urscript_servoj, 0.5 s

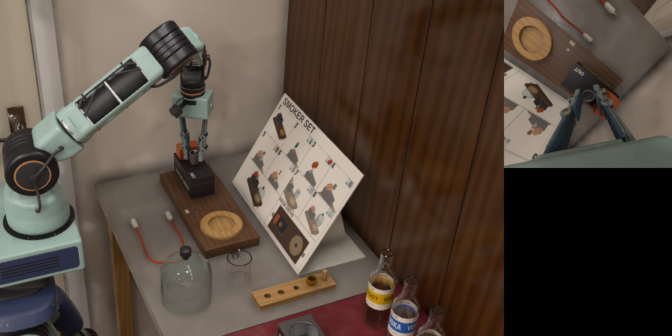R joints 5 53 54 96 -50 58 -167, 475 279 141, 1 0 -100, -81 58 -1, 27. Torso joints 409. Base. Camera -76 -1353 1261, 34 76 -56, 92 -38 3
servoj([0.0788, 0.9196, 0.9480, 1.6816, -0.8764, 1.0136, -2.9099])
rq_move(206)
set_torso([0.409])
set_base([0.000, 0.000, 0.0000])

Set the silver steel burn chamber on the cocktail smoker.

servoj([0.0723, 0.9328, 0.9335, 1.6863, -0.8912, 0.9931, -2.9010])
rq_move(220)
set_base([0.000, 0.000, -0.0001])
